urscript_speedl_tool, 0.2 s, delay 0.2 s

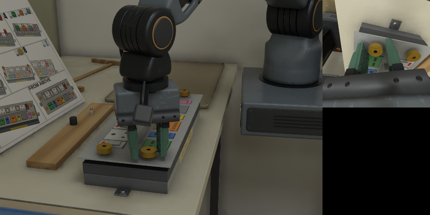R -26 306 638, 0 100 0, -98 0 -18, 35. Base. Camera 381, 0 35 94, 100 1 0

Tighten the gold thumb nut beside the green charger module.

speedl(in_tool([0.000, 0.000, 0.000, 0.02, 0.00, -2.22]), a=5)
rq_move(161)
set_base([0.000, 0.000, 0.00])
